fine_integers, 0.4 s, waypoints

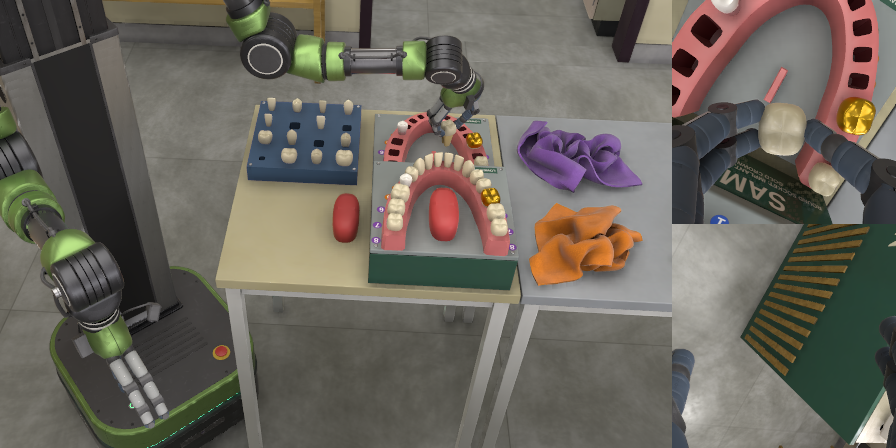R 618 -220 162, 53 0 -85, 85 0 53, 126, tips 0 -75 146, 12 74 147, -12 74 147. L 389 661 124, -24 7 -97, 30 95 -1, 26, tips 0 21 145, 12 -21 146, -12 -22 147. Base. Camera 1276 -369 1153, -55 44 -71, 62 79 1
61753,-22027,16199,19076,19100,5432,12610,0,-7484,14559,1152,7364,14674,-1151,7364,14674,38875,66116,12360,-4461,-28572,-404,2563,0,2093,14504,1151,-2127,14634,-1152,-2232,14664,0,0,0

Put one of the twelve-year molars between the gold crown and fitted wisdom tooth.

61755,-21995,16209,19085,19098,5448,12610,0,-7483,14560,1151,7360,14675,-1151,7360,14675,44286,71219,10611,-8555,-27815,-1094,1065,0,266,13798,1151,-750,14179,-1152,-628,14090,6,8,-7
